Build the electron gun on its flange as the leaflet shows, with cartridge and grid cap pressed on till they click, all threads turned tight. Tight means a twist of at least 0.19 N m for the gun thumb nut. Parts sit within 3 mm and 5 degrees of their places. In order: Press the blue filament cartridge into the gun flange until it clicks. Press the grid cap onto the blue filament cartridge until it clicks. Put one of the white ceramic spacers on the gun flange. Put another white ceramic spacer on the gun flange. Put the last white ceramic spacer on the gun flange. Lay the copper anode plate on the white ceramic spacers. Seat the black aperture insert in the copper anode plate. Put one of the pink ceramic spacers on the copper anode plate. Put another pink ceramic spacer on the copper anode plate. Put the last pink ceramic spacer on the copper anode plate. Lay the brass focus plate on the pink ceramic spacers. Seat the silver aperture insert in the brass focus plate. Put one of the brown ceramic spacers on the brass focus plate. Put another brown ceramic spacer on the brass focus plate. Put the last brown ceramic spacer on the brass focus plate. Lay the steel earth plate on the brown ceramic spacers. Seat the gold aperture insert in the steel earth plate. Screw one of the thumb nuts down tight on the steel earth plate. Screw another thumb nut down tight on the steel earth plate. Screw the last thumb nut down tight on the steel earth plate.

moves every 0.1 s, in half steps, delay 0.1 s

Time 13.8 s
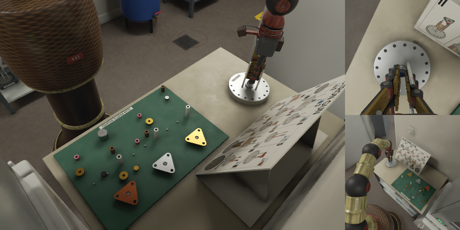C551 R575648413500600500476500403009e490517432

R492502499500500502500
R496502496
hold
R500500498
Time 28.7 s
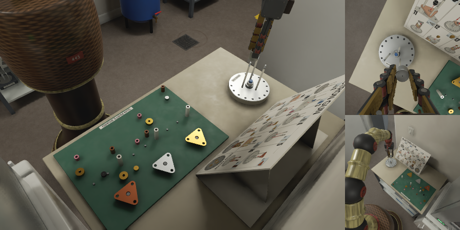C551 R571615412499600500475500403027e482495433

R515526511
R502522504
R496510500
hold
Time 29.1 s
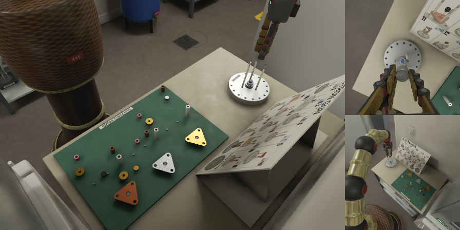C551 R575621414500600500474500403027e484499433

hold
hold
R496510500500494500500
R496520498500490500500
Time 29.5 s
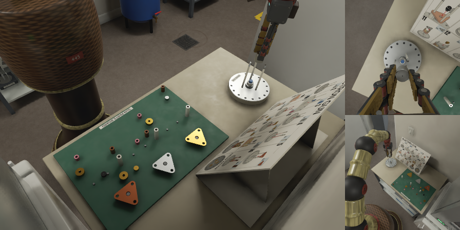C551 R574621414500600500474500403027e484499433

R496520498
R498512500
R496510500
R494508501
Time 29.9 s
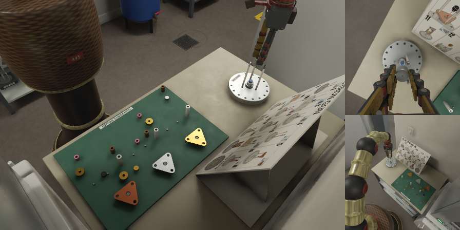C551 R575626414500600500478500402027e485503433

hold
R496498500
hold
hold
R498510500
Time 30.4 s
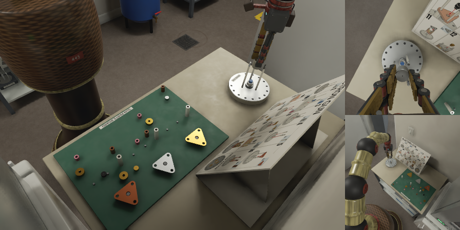C551 R574628414500600500478500402027e486503433

R496528500
R496542500
R496546500
R496544500
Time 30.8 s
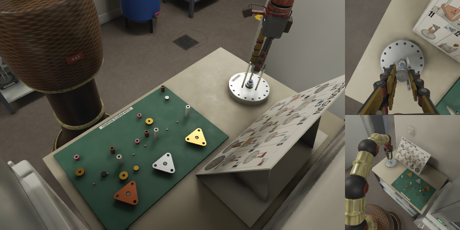C551 R575635413499600500478500402027e488509432

R496540500
R496528500
R494518501
R496504500
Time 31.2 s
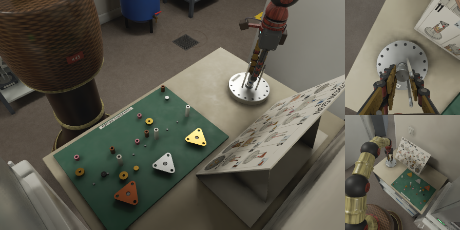C551 R574644414500600500478500402027e489514432

hold
R498494500
hold
hold
R496498500
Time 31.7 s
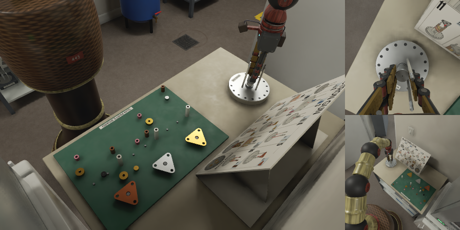C551 R575644413500600500478500402027e489514432

R496498500
R498500500
R500502500
R498502502
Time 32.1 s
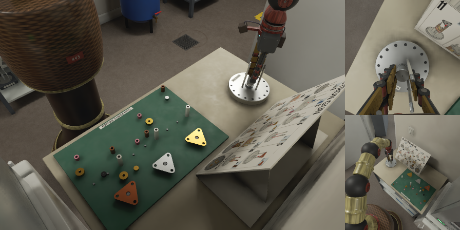C551 R575645413500600500478500402027e490515432

R496500504
R494500505
R492500503
R492500501
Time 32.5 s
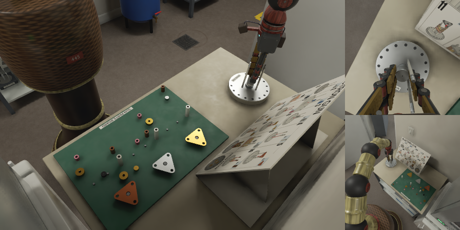C551 R575645414500600500478500402027e490515432

R492500499
R494502497
R496502496
R498502498
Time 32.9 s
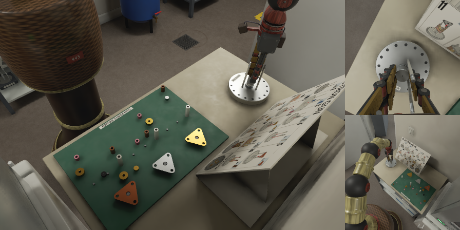C551 R575645414500600500478500402027e490515432

R498502500
R496502502
R496502504
R494508503
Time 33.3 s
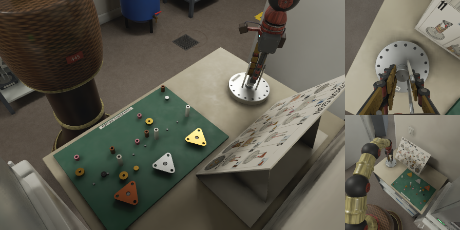C551 R575645413500600500478500402027e490516432

R494512501
hold
R494512501500500500500
hold
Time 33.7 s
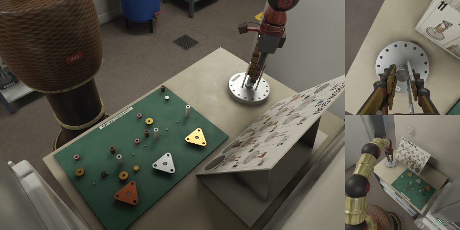C551 R575645413500600500479500402027e490516432

hold
R494504503
R494498503
hold
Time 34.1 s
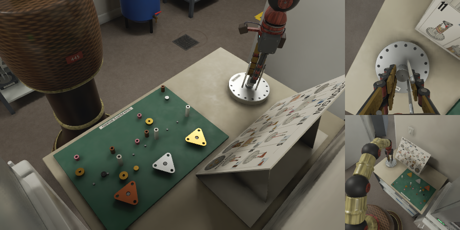C551 R575645413500600500479500402027e490516432

R496498502
hold
R494498505
R492498505
R490500505
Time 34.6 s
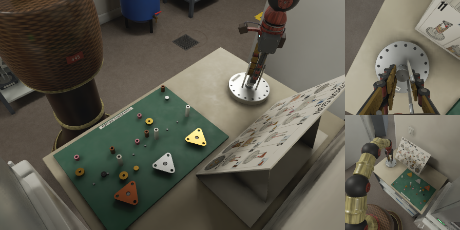C551 R575645413500600500479500402027e490515432

R490500501
R494498499
R496496496
R498496496
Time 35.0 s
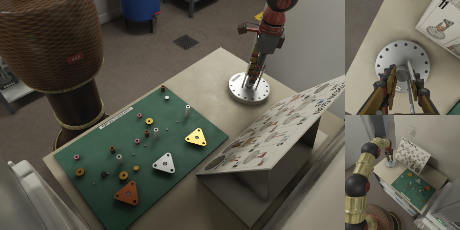C551 R574646414500600500479500402027e490515432

R500494498
R500494502
R500496504
R498496504
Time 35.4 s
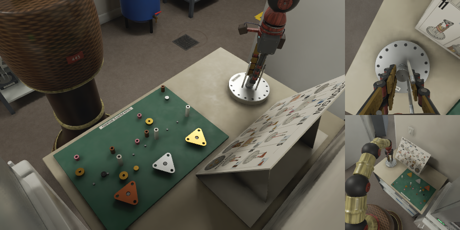C551 R575646414499600500478500402027e490516432

R496500502
R496504500
R496504500
hold
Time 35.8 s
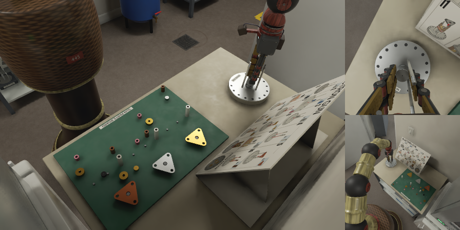C551 R575647414500600500478500402027e490516432

R496496500
hold
R496498500
R496502500
R496506500
R494510501
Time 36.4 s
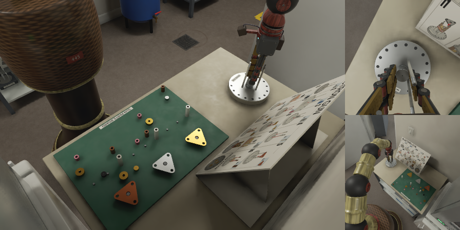C551 R575648414500600500478500402027e490517432

R494514501
R496514500
hold
hold
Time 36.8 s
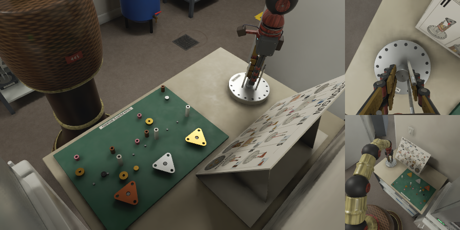C551 R574648414500600500478500402027e490518432

R496512500
R498504500
R498496500
R498494500
hold
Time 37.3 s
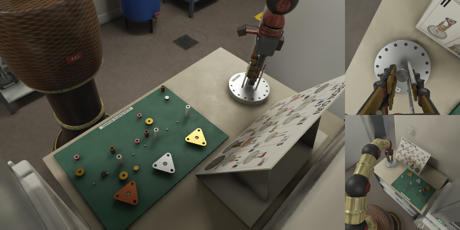C551 R574648414500600500478500402027e490517432

hold
R494494501
hold
hold
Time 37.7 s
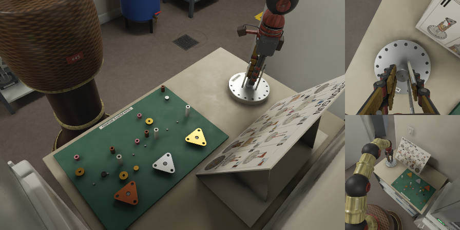C551 R574648414500600500478500402027e490516432

hold
R496494500500500500510
R496494500500500500507
hold
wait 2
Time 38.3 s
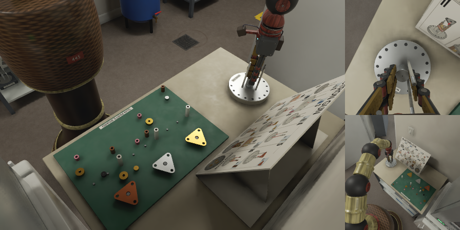C551 R574648414500600500478500402027e490516432

hold
hold
hold
hold
R496496500
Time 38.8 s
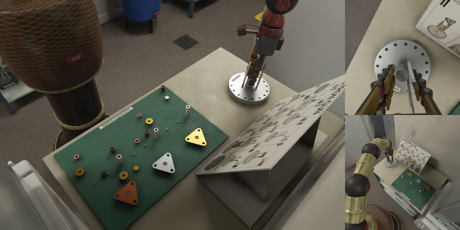C551 R574648414500600500478500402034e490516432

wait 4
R494494501
hold
hold
R496476500
R498452500
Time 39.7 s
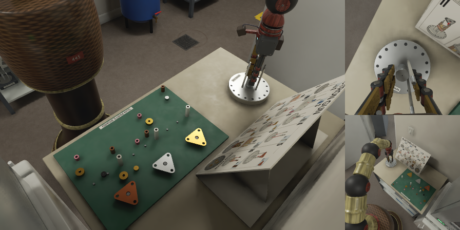C551 R574647414500600500478500402034e489515432

R498424500
R496406500500500500492
R496402498
R492412497
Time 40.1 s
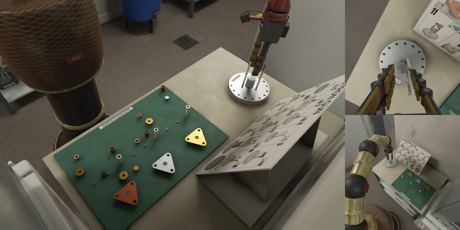C551 R574631414500600500478500402034e485503433

R473438486500504500500
R449462472500510500500
R426490460500516502500
R416508453500520502500
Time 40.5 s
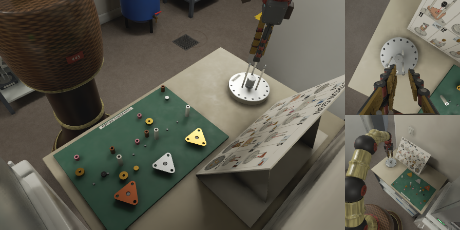C551 R567620409501600500474500404026e478492430

R409522450500524500500
R409522450500524500500
R409522452500524502500
R411522452500524502500
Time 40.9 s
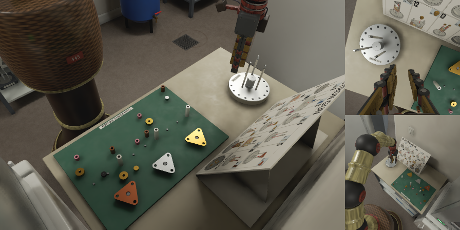C551 R548625398501600500457500410026e471486424

R409522452500524500500
R409522452500524500500
R409522452500522502500
R416524453498520502500
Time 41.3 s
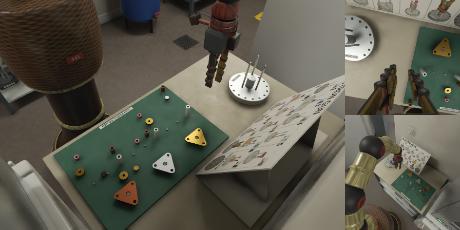C551 R529631388501600501441501419026e463483417

R435532464498516500500
R456540478500510500500
R475538490
R490526497
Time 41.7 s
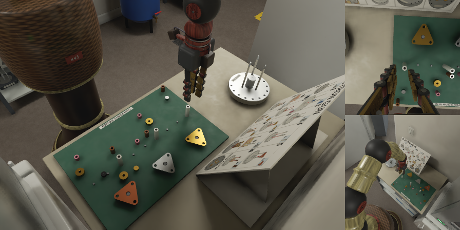C551 R517638381501600501434501425026e461485413

R498510498
R496500500
hold
hold
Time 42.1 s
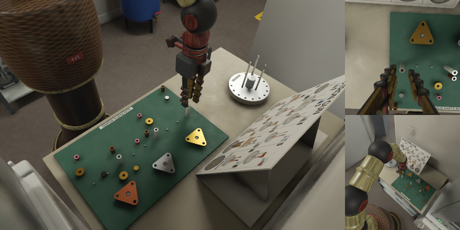C551 R516642380500600500434500425026e462488411

R496512500
R498530502
R498540502
R498536500498500500500
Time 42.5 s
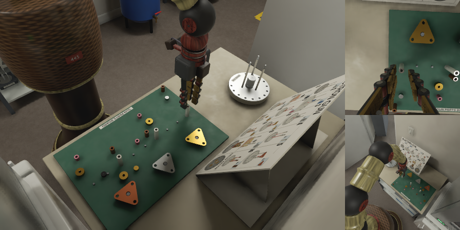C551 R516646381500600500434500425026e464492410

R494528503
R496516502
R498506500
hold
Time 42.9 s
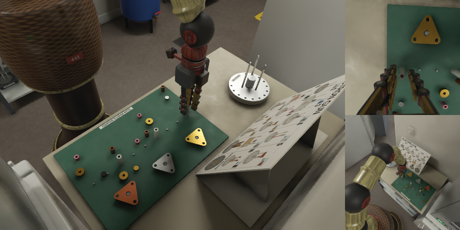C551 R516652381500600500434499425026e466495410

hold
R498496500500500500474
hold
R496496500
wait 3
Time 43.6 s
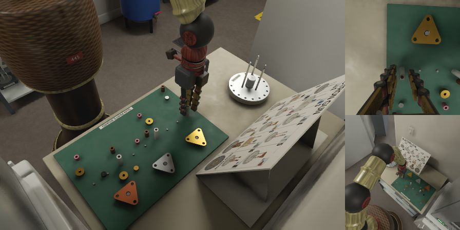C551 R516653381500600500434499425026e466495410

hold
hold
hold
hold
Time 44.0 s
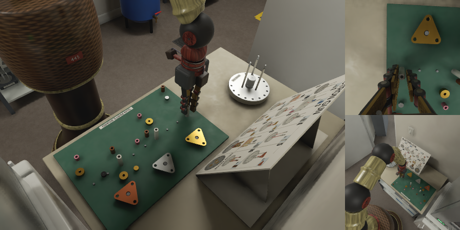C551 R516653381500600500434499425012e466495410

hold
hold
hold
hold
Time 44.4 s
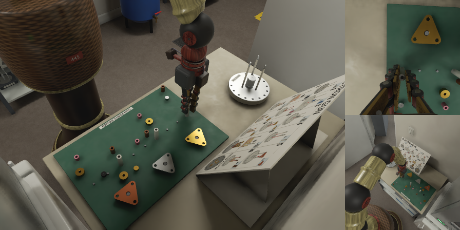C551 R516653381500600500434499425011e466495410

hold
hold
R498476500
R498452500
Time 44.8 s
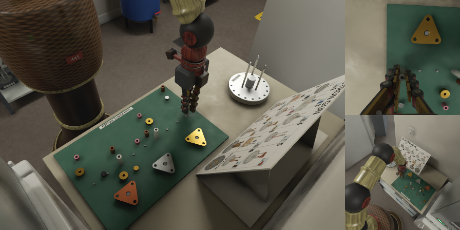C551 R516652381500600500434499425010e465494410

R506424503500506500500
R517408511500512500500
R540408521500516500500
R563422529502518500500
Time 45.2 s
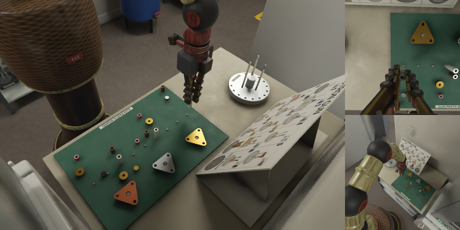C551 R519636382500600499429500429010e461483415

R579440535502520502500
R590454538500520500500
R590464540500520500500
R590464542500520498500
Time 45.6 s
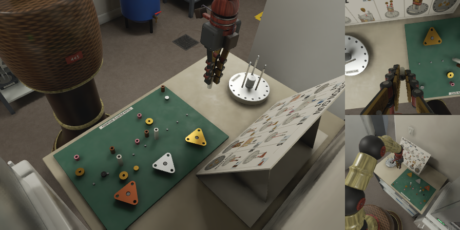C551 R538624390499600499420499441010e467484421

R590464542500522498500
R590466542502520498500
R590468542502520498500
R590470540500520498500
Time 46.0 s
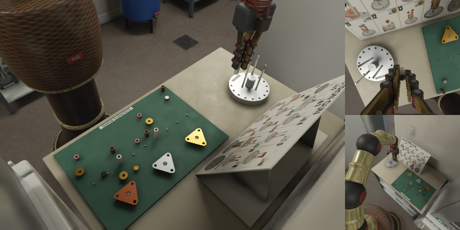C551 R558618399499600500411499454010e476490427

R582472537500516498500
R569478534500512498500
R550494524500508498500
R531514515500504498500
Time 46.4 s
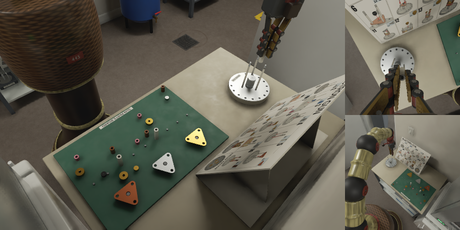C551 R576613407499600500407499464010e484498431

R513524507
R500522502
R496512500
hold
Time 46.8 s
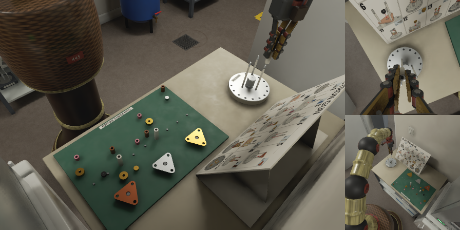C551 R579618408499600500406499465010e486502431

hold
R496496502
R498500502
R498504500
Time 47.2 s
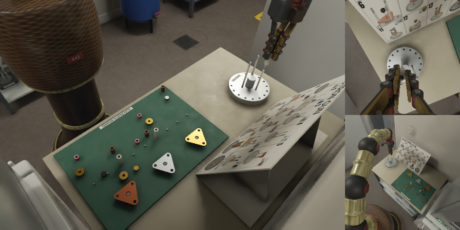C551 R579619409500600500406500465010e486503431

R496506500
R496504500
R496506500
hold
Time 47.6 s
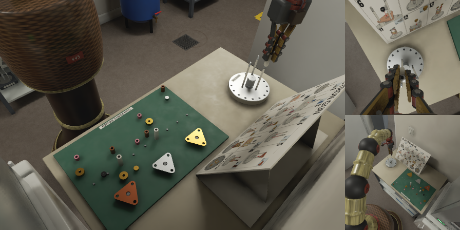C551 R579620409500600500406500465010e486504431

hold
hold
hold
R496514500
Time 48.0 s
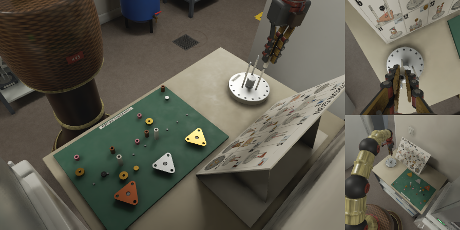C551 R579621409499600500406499465010e487505431

R496536500
R496556498
R498558498
R496560500
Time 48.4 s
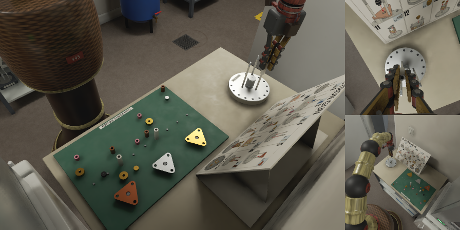C551 R579631409499600500406499465010e488509430

R496558500
R496554500
R496550500
R496536500500500498500
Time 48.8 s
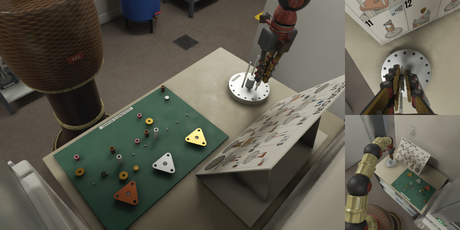C551 R579645409500600500406499465010e491520430

R496522500
hold
R496498500
hold
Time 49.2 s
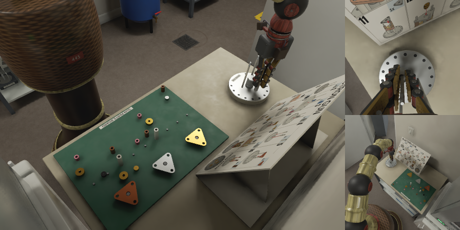C551 R579649409500600500406500465010e492522429

hold
R496498500500500500510
hold
hold
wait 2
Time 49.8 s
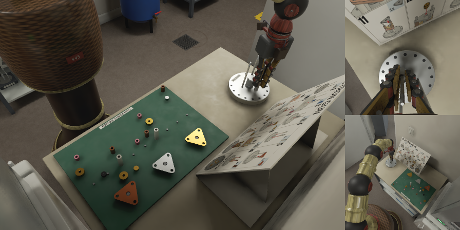C551 R579649409500600500406500465012e492522429

hold
hold
hold
hold
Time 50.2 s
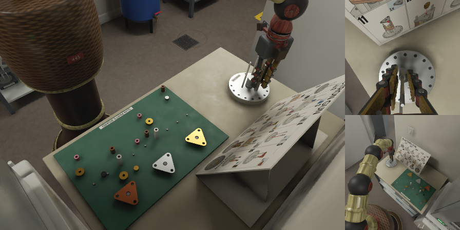C551 R579649409500600500406500465020e492522429

hold
R496476500
R496452500
R498422500
R494406501500500500506
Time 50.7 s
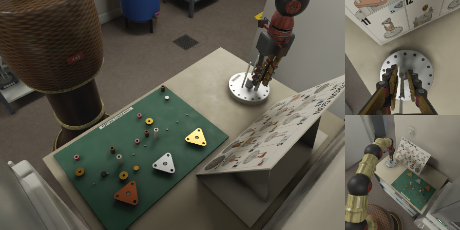C551 R579643409500600500406500465020e490516430

R496400500
R492408497
R475428486
R454452474500498502500
